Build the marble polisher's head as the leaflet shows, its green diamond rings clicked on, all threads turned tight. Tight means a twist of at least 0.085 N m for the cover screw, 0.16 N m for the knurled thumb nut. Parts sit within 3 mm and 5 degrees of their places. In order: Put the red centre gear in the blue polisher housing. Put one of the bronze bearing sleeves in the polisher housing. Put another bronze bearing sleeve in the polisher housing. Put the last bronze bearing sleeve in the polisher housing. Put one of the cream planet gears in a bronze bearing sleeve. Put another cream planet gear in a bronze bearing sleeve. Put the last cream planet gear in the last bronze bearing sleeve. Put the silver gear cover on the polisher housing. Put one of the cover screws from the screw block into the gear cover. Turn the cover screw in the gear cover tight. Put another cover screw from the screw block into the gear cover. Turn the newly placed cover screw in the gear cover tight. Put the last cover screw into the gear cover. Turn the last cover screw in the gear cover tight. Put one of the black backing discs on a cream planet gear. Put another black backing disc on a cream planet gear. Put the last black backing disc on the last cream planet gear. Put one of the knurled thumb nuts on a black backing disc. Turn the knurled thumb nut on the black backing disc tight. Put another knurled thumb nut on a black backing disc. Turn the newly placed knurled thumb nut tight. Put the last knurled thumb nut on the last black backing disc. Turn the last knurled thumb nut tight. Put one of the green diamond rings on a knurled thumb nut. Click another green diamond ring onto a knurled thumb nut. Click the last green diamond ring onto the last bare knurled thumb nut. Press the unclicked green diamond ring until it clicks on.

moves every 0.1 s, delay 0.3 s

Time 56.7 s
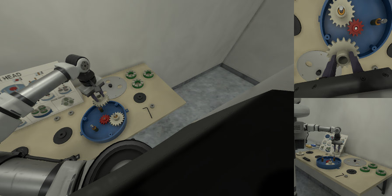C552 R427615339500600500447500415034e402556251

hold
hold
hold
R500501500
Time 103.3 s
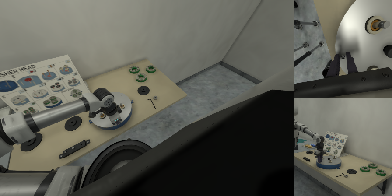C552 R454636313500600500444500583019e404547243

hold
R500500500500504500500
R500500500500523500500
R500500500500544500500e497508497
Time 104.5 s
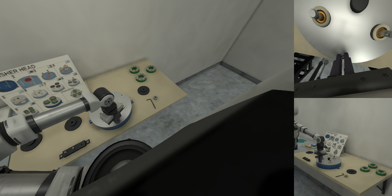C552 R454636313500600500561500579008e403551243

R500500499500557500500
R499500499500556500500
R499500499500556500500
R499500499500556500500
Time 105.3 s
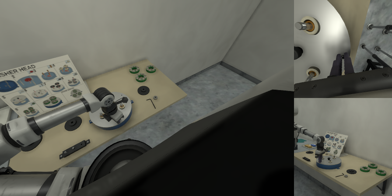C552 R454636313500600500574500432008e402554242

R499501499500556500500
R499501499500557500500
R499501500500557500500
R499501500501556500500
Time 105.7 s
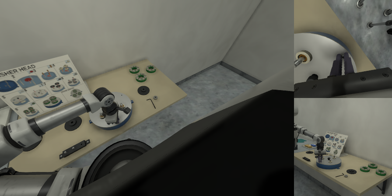C552 R454636313500600500500500400008e402556242

R499501500501556500500
R499501500501557500500
R499501500501557500500
R499501500501557500500e500504498
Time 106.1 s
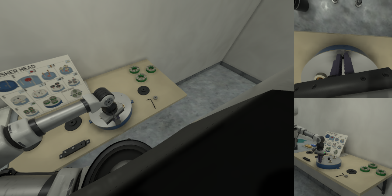C552 R454636313500600500426500432008e401557242

R499501500501557500500
R499501500501553500500
R499501500501533500500
R500501500501512500500
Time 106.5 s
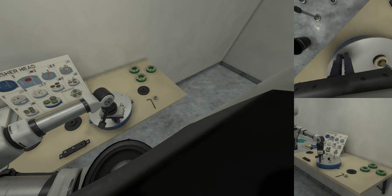C552 R454636313500600500400500509008e401558242

R500501500500502500500
hold
hold
R500501500500500500510
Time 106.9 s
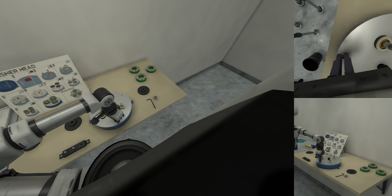C552 R454636313500600500412500547008e401558241

hold
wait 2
R500501500
hold
R500501500500496500500
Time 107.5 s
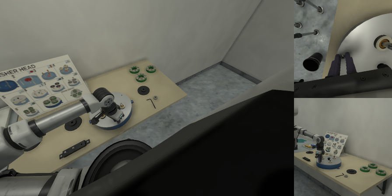C552 R454636313500600500412500548018e401558241

R500500500500476500500
R500500500500456500500e499503499
R500500500500446500500
R500500500500444500500
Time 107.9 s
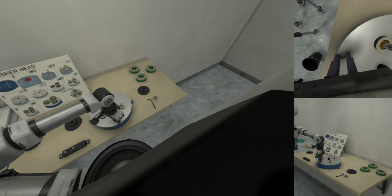C552 R454636313500600500410500543018e401558241

R500500500500443500500
R500500500500443499500
R500500500500444499500
R500500500500444500500
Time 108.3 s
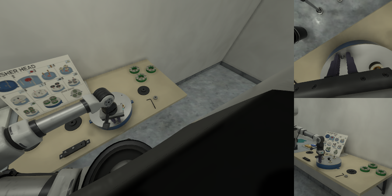C552 R454636313499600500406499466018e401559241

R500500500500444500500
R500500500500443500500
R500500500500443500500
R500500500500444500500
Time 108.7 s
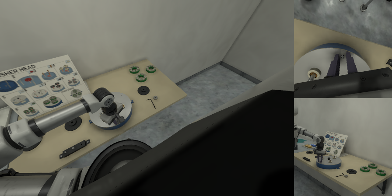C552 R454636313499600500462500408018e401557242

R500500500500444499500
R500500500500444499500
R500500500500444500500
R500500500500443500500
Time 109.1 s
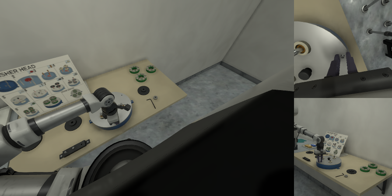C552 R454636313499600500542500409018e402556242

R500500500500443500500
R500500500500444499500
R501500500500444499500
R500500500499444500500
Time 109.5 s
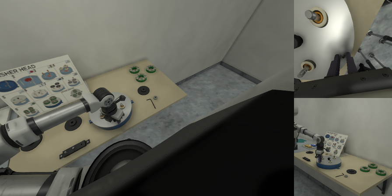C552 R454636313500600500595500470018e402554242

R500500500499444500500
R500500500500443500500
R500500500500443500500
R500500500500444500500e501498500
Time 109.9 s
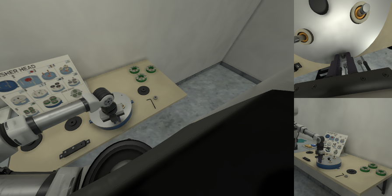C552 R454636313500600499587500550018e403552242

R500500500500444500500
R500500500500447500500
R500500500500467500500
R500500500500488500500
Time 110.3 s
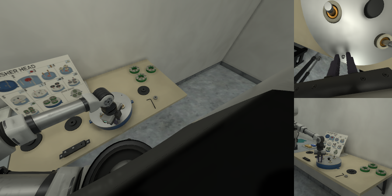C552 R454636313500600500522500598018e403550243

hold
R500500500500500500482
hold
hold
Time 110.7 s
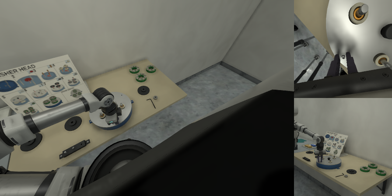C552 R454636313500600500482500598018e404548243

hold
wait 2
R500500499500504500500
R500500499500523500500
R500500499500544500500
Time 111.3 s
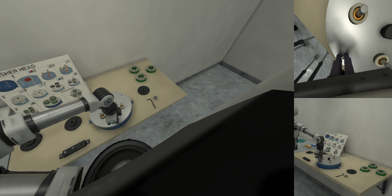C552 R454636313500600501482500598008e404548243

R500500499500554500500
R500500499500556500500
R500500499500557500500
R500500499500558500500
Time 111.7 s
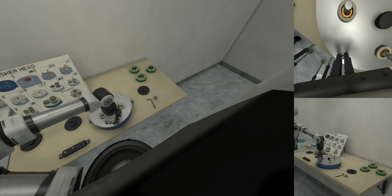C552 R454636313500600500514500599008e403549242

R500500499500557500500e498508499
R500500498500557500500
R500501498500557500500
R500501498500557500500
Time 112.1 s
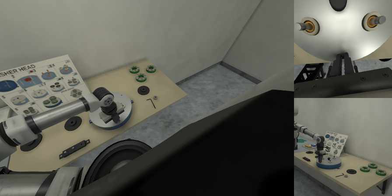C552 R454636313500600500582500557008e403551243

R499501498500557500500
R499501498500558500500
R499501499500558500500
R499501499500557501500
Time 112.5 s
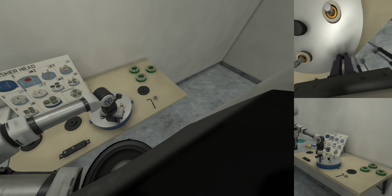C552 R454636313500600500598500478008e402554242

R499501499500557501500e499506500
R499501499500557501500
R498501499500557500500
R498501499500557500500
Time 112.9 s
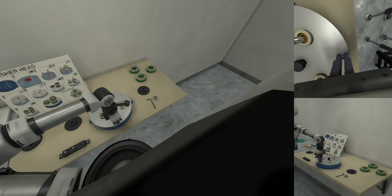C552 R454636313500600500549500413008e402555242

R498501499500557501500
R499501500501557501500
R499501500501557500500
R499501500501557500500
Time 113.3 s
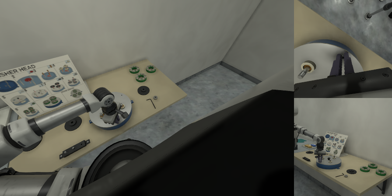C552 R454636313500600500469500405008e401557242

R499501500501558500500e499505496
R499501500501558500500
R499501500501557500500
R499501500501553500500
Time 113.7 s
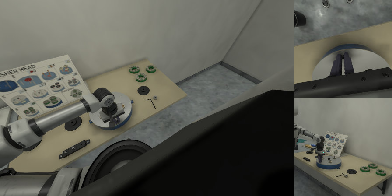C552 R454636313500600500409500458008e401557242

R499501500501534500500
R500501500500514500500
hold
hold
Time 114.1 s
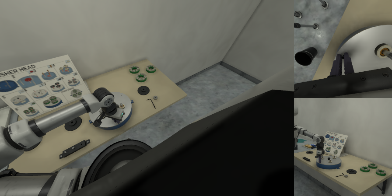C552 R454636313500600500407500537008e401558241

R500501500500500500510
hold
hold
hold
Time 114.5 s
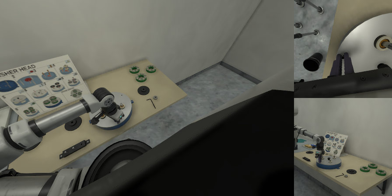C552 R454636313500600500412500548008e401558241

R499501501500496500500
R499501501500478500500
R500501500500459500500
R500501500500450500500e499502499
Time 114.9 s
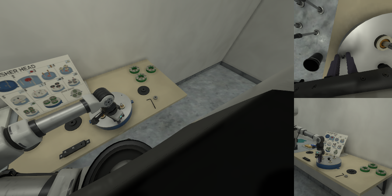C552 R454636313500600500412500548018e401558241

R500501500500448500500
R500501500500447500500
R500501500500447500500
R500501501500448500500
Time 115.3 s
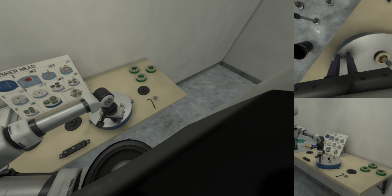C552 R454636313500600500400500501018e401558242

R499501501500448500500
R499501501500447500500
R500501500500447500500
R500501500500448500500
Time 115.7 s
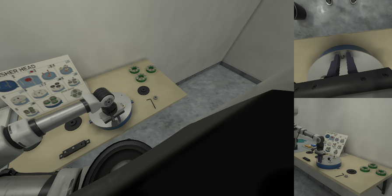C552 R454636313500600500428499431018e401557242

R500501500500448500500
R500501500500447500500
R500501500500447500500
R500501500500447500500e500502501
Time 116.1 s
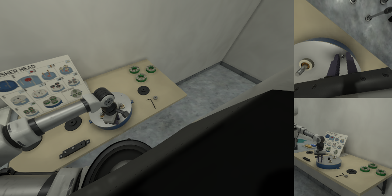C552 R454636313500600500496500400018e402556242

R500501500500448500500
R500501500500448500500
R500501500500447500500
R500501500500447499500
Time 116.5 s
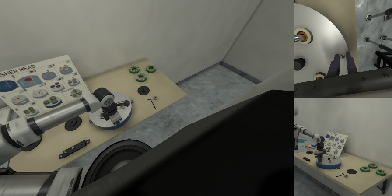C552 R454636313500600500567500426018e402555242

R500501500500448499500
R500501499499448500500
R500501499499447500500
R500501499500447500500
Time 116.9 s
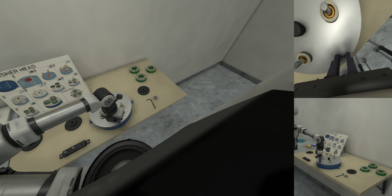C552 R454636313500600500600500494018e402554242

R500501499500448500500
R501501500500448499500
R501501500500447499500
R501501500500447499500
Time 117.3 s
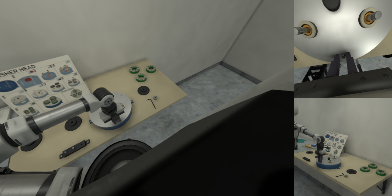C552 R454636313500600500576500565018e403552242

R501501500500451500500
R501501500500469500500
hold
R500501500500498499500
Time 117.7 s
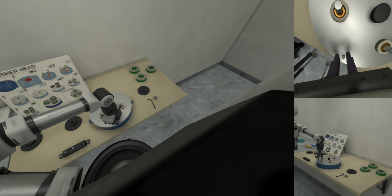C552 R454636313500600500509500600018e403550242

R500501500500500499482
hold
hold
hold
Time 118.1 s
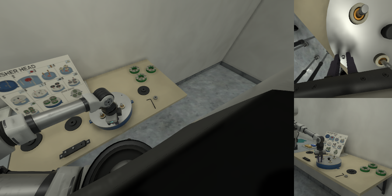C552 R454636313500600500481500598018e403549243

hold
hold
R501501500500504500500
R501501499500524500500
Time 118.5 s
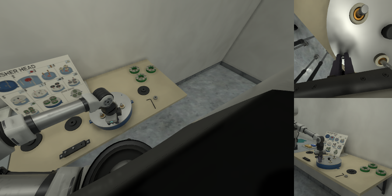C552 R454636313501600500481500598008e403549242

R501501499500545500500
R500501499500555500500
R500501499500557501500e498508500
R500501499500558500500
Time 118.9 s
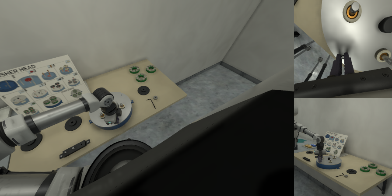C552 R454636313501600500504500600008e403550242

R500501499500558500500
R500501498500557500500
R500501498500558500500
R500501498500558500500
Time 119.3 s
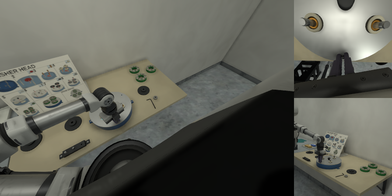C552 R454636313500600500576500565008e403552242

R500501498500558500500
R499501498500558500500
R499501498500558500500
R499501498500558501500
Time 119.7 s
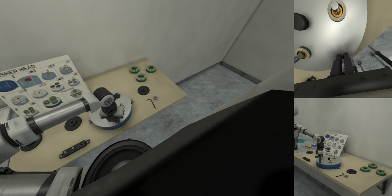C552 R454636313500600500599500489008e402553242

R499501499500557501500e499507500
R499501499499558501500
R499501499500558501500
R499501499500558500500
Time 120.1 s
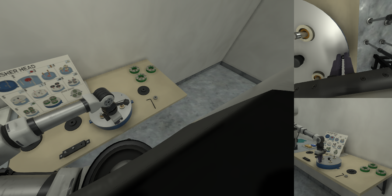C552 R454636313500600500559500419008e402555242

R500501499500558500500
R500501499500559501500
R500501499500559500500
R499501499500558500500
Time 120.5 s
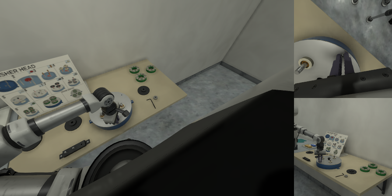C552 R454636313500600500481500402009e402556242

R499501500500558501500
R499501500501558501500e499505498
R499501500501559500500
R499501501501559500500
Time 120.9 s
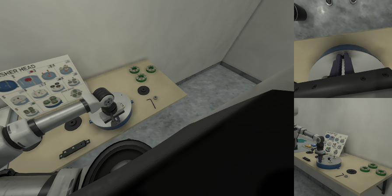C552 R454636313500600500414500448008e401557241

R499501501500554500500
R500501501500535500500
R500501501
hold
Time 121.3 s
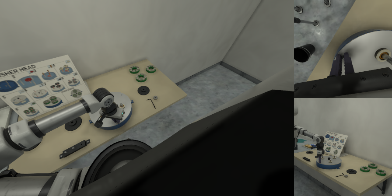C552 R454636313500600500404500529009e401558241

hold
R500501501501500500510
hold
hold
hold
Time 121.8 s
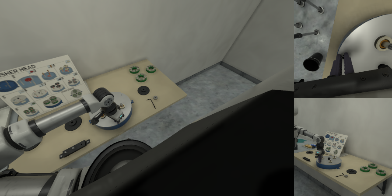C552 R454636313500600500412500548008e401558241

hold
hold
hold
hold
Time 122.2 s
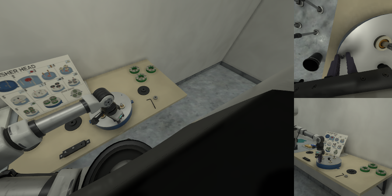C552 R454636313500600500412500548018e401558241

R497486498500495500500
R492473495500488500500
R484473490500477500500
R478482486500468500514
R474491484500464500500
R474497484500463500500
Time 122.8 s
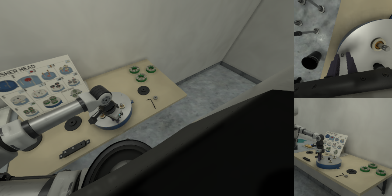C552 R453631312500600500409500541018e402555238

R475502484500462500500
R475504483500462500500
R474505484500462500500
R474505484499463500500
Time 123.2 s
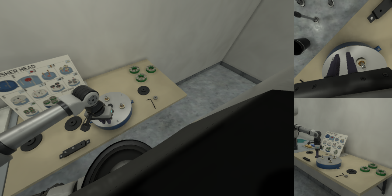C552 R442626306500600501400500492019e406551224

R474506484499463499500
R475506484500463500500
R475506483500463500500
R475506483500463500500
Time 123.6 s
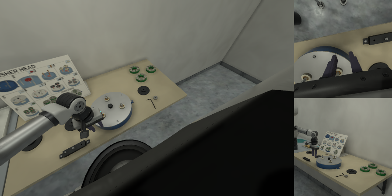C552 R431628299499600500420500440032e410550212

R474507484500462500500
R474507484500462500500
R474507484500463500500
R475508484500463500500
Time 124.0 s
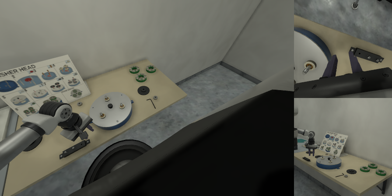C552 R421630292500600500464500407032e415549204

R475509484500463500500
R476510484499464500500
R479510486499469500500
R484510490500476501500
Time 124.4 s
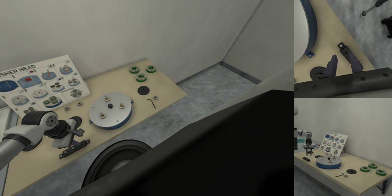C552 R409633285500600500519500402032e418549198

R490510494500485501500
R495508497500492500500
R498505499
R499502499500499500500
